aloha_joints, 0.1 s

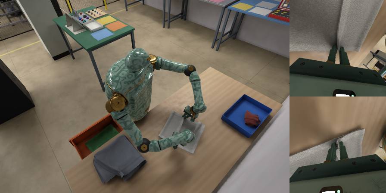R joints 58 20 -57 77 128 -141 -166, 446 -124 826, -45 10 -89, -89 -1 45, 13. L joints 94 19 -117 75 144 -92 -15, 444 120 824, -45 -2 -89, -89 1 45, 13. Torso joints 308. Base. Camera 586 -678 1975, -36 55 -75, 87 48 -6
[1.634, 0.332, -2.048, 1.311, 2.509, -1.599, -0.269, 0.11, 1.016, 0.350, -0.988, 1.336, 2.240, -2.467, -2.893, 0.11, 0.308, 0.000, 0.000, 0.000]

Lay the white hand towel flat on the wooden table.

[1.662, 0.369, -2.052, 1.421, 2.390, -1.503, -0.227, 0.18, 0.983, 0.374, -0.966, 1.441, 2.143, -2.433, -2.871, 0.19, 0.308, 0.000, 0.000, 0.000]
